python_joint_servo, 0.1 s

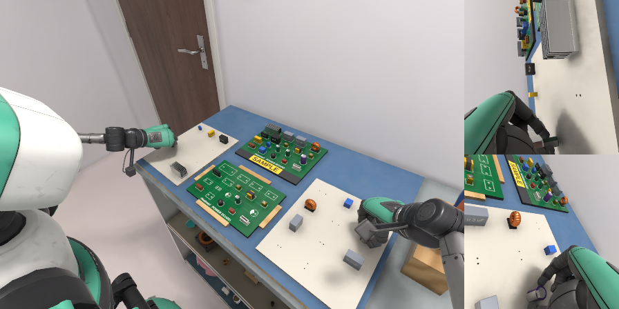R joints 124 70 -113 88 117 -52 -37, 601 -338 45, 0 -1 -100, 71 71 0, 14, tips 15 27 125, 15 67 125, 6 44 74, -10 40 66, -22 39 59. L joints 114 93 -112 138 22 -47 14, 527 327 47, 54 52 -66, -73 69 -6, 3, tips 15 -31 124, 16 -53 125, 6 -45 63, -10 -43 56, -22 -41 51. Torso joints 126. Base. Camera 219 -349 551, 51 57 -64, 69 -72 -10
right.servo_j([2.169, 1.219, -1.976, 1.535, 2.042, -0.908, -0.642])
right.gripper.move(0.014)
right.move_thumb(0.015, 0.027, 0.125)
right.move_index(0.015, 0.067, 0.125)
right.move_middle(0.006, 0.044, 0.074)
right.move_ring(-0.010, 0.040, 0.066)
right.move_little(-0.022, 0.039, 0.059)
left.servo_j([1.994, 1.630, -1.946, 2.401, 0.379, -0.817, 0.252])
left.gripper.move(0.003)
left.move_thumb(0.015, -0.031, 0.124)
left.move_index(0.016, -0.053, 0.125)
left.move_middle(0.006, -0.045, 0.063)
left.move_ring(-0.010, -0.043, 0.056)
left.move_little(-0.022, -0.041, 0.051)
torso.move(0.126)
base.move(0.000, 0.000, 0.000)

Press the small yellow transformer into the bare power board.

right.move_thumb(0.015, 0.026, 0.124)
right.move_ring(-0.010, 0.040, 0.067)
left.servo_j([1.991, 1.633, -1.948, 2.402, 0.374, -0.814, 0.254])
left.gripper.move(0.000)
left.move_thumb(0.018, -0.044, 0.120)
left.move_index(0.018, -0.041, 0.120)
left.move_ring(-0.010, -0.042, 0.056)
